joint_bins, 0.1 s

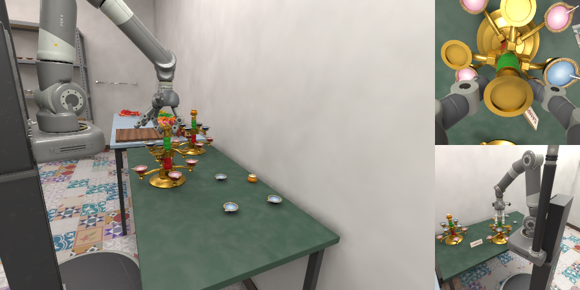R joints -20 1 -30 132 -13 54 -156, 417 -63 248, 0 0 -100, -65 76 0, 37, tips 0 -31 176, 30 125 157, 0 29 178, -30 124 157. Torso joints 734. Base. Camera -24 -896 455, 64 71 -28, 75 -66 5

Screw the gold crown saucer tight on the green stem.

128 128 128 128 128 128 129 53 128 132 128 128 128 128 128 125 128 128 128 128 128 128 128 128
